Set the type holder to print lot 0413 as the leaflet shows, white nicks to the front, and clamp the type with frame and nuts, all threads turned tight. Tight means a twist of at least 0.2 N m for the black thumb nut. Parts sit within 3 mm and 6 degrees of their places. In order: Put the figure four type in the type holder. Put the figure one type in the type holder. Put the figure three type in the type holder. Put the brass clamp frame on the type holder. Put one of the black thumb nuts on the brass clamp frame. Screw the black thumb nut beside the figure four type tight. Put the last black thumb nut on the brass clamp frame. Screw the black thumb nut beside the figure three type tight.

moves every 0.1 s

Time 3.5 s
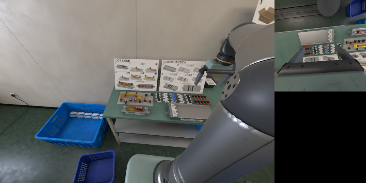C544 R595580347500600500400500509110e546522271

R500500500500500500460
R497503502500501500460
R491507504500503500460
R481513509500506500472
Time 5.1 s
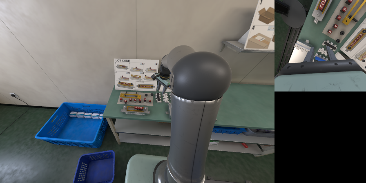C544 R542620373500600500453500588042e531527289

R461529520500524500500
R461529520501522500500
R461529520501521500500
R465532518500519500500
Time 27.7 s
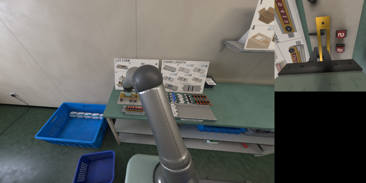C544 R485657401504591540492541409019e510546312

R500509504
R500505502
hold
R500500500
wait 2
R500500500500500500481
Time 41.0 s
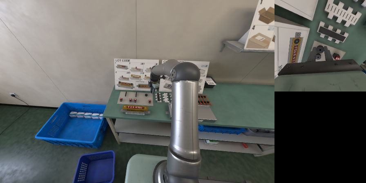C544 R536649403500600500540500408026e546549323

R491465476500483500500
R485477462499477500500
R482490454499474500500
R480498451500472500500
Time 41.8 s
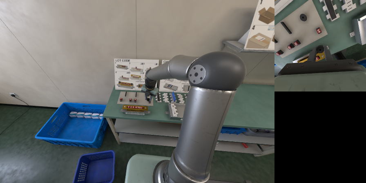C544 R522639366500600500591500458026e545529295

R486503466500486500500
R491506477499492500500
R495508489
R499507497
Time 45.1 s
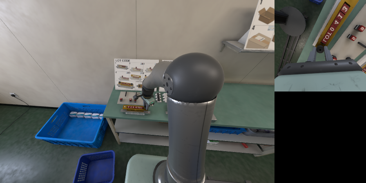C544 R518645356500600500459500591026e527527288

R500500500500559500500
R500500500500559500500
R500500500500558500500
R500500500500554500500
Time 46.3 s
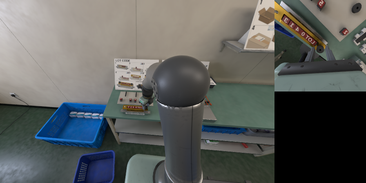C544 R518645356500600500573500569036e521528287

hold
R500500500500496500500
R500500500500479500500
R500500501500461500500
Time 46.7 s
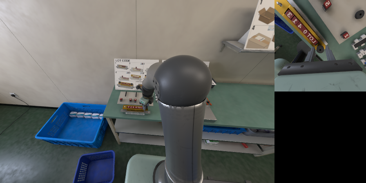C544 R518645356500600500556500583036e522528287

R500500501500449500500
R500500500500443500500
R500499499500442500500
R500500500500441500500
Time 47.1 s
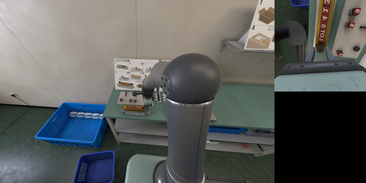C544 R518645356500600500474500597036e526527288

R500500500500441500500
R500500500500442500500
R500500500500441500500
R500500500500441500500
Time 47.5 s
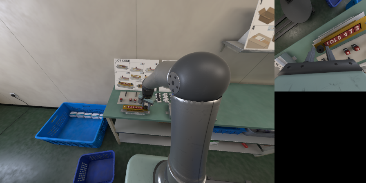C544 R518645356500600500408500539036e530527289

R500500500500441499500
R500500500500441499500
R500500500500441500500
R500500500500442500500
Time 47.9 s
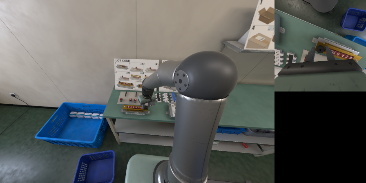C544 R518645356500600500412500453036e534527290

R500499500500442500500
R500500500500441500500
R500500500500441500500
R500500500500441500500
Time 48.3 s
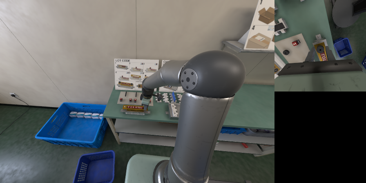C544 R518645356500600500482500402036e537527290

R500500500500441500500e504500501
R500500500500441500500
R499500500500441500500
R501500500500442500500
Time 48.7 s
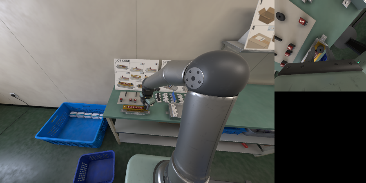C544 R518645356500600500566500425036e540527291

R500500500500446500500
R500500500500453500500
R500500500500472500500
R500500500500490500500
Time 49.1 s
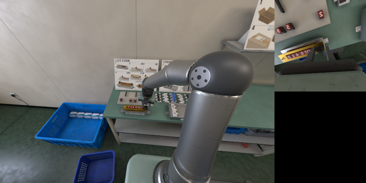C544 R518645356500600500596500471036e543528292

hold
hold
R500500500501501500464
hold
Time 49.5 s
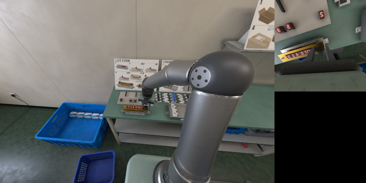C544 R518645356500600500596500471025e543527292

hold
hold
R500500500500503500500
R500500500499521500500
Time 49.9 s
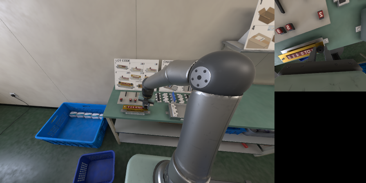C544 R518645356500600500594500465025e543527292

R500500500499540500500
R500500500500551500500
R500500500500556500500
R500500500500558500500
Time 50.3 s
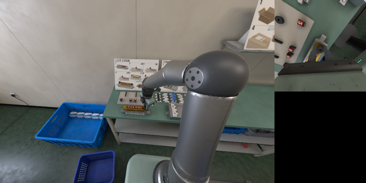C544 R518645356500600500542500409024e540527291

R500500500500559500500
R500500500500559500500
R500500500500559500500
R500500500500559500500
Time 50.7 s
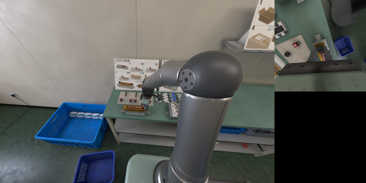C544 R518645356500600500455500411024e536527290

R500500500500559500500
R500500501500559500500
R500500501500559500500
R500500501500559500500
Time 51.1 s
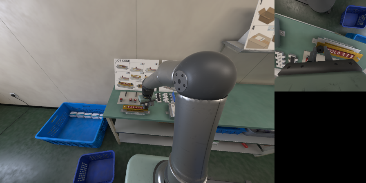C544 R518645356500600500402500480024e533527289

R500500501500559500500
R500500501500559500500
R500500501500559500500
R500500501500559500500
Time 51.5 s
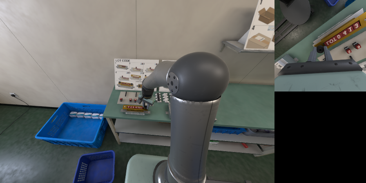C544 R518645356500600500423500564024e530527289

R500500501500559500500
R501500501500559500500
R501500500500559500500
R501500500500559500500
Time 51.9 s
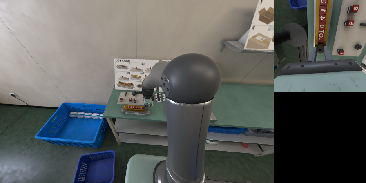C544 R518645356500600500503500600024e526527288

R501500500500558500500
R501500500500554500500e487502497
R501500500500547500500
R501500500500529499500
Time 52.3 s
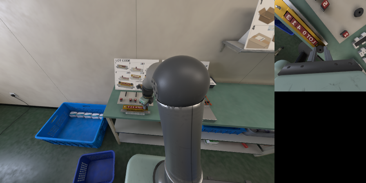C544 R518645356499600500570500571024e521528287

hold
hold
hold
R500500500500500500511
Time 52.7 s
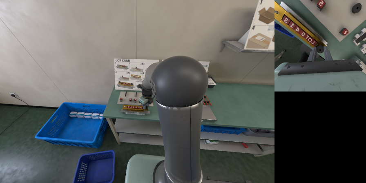C544 R518645356500600500573500568026e521528287

hold
hold
hold
R500500500500488500500
R500500500500469500500
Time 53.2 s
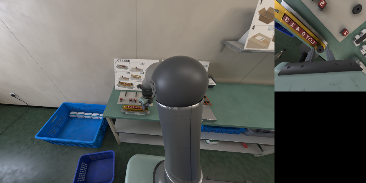C544 R518645356500600500568500573035e521528287

R501500500500454500500
R500500500500445500500
R500500500500442500500
R500500500500442500500
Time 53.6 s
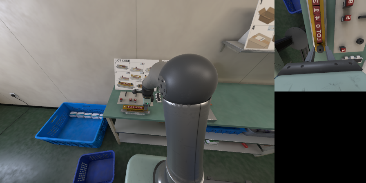C544 R518645356500600500496500600035e525527288

R500501500500441500500
R500501500500441500500
R500500500500441500500
R500500500500441500500
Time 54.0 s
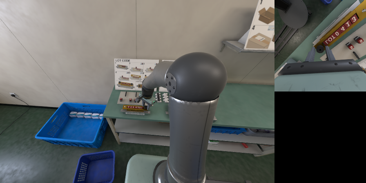C544 R518645356500600500419500559035e529527289

R500500500500442500500
R500500500500441500500
R500500500500441500500
R500500500500441500500
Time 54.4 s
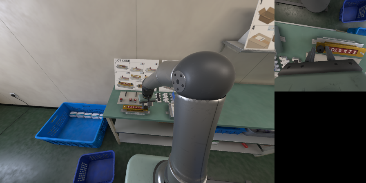C544 R518645356500600500404500474035e533527290

R500500500500441500500
R500500500500441500500
R500500500500442500500
R500500500500442500500
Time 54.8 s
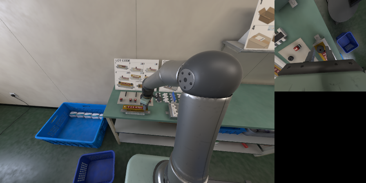C544 R518645356500600500461500408035e537527290

R500500500500441500500
R500500500500441500500
R500500500500441500500
R500500500500441500500
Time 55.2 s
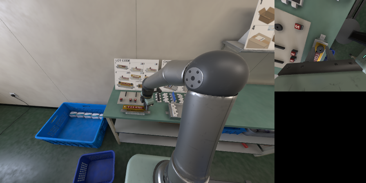C544 R518645356500600500547500412035e540527292

R500501500501444500500
R500501500501448500500
R500500500500461500500
R500500500500482500500
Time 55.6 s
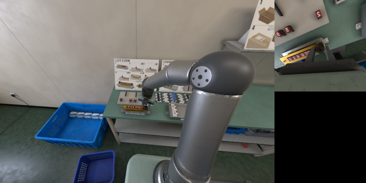C544 R518646356500600500595500468035e544528293

R500500500500496500500
hold
hold
R500500500500500500465
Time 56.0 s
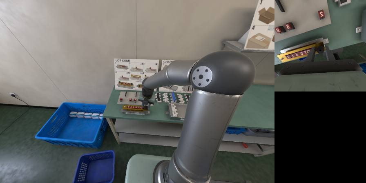C544 R518646356500600500596500472035e544528293

hold
hold
hold
R500500500500512500500
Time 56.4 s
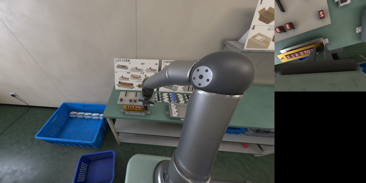C544 R518646356500600500595500469026e544528293

R500500500500531500500
R500500500500546500500
R500500500500555500500
R500500500500558500500
